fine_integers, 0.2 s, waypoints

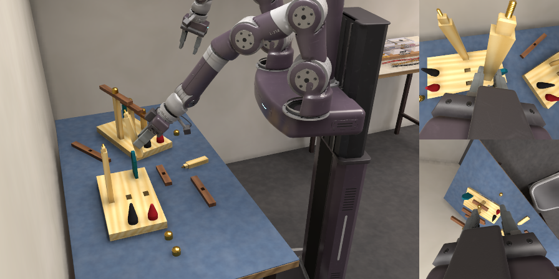R 353 -397 364, 28 -20 -94, -89 31 -33, 48. L 542 21 186, 71 -5 -71, -10 -99 -3, 25. Base. Camera 436 1234 845, -9 -87 -48, -99 10 -1
35296,-39704,36366,-17083,24502,-4931,4774,54168,2089,18576,28883,-1604,12014,2489,0,0,0

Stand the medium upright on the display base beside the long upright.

35300,-39699,36381,-17078,24496,-4947,4774,56102,5951,15976,28786,801,14010,10,19,-16,-2
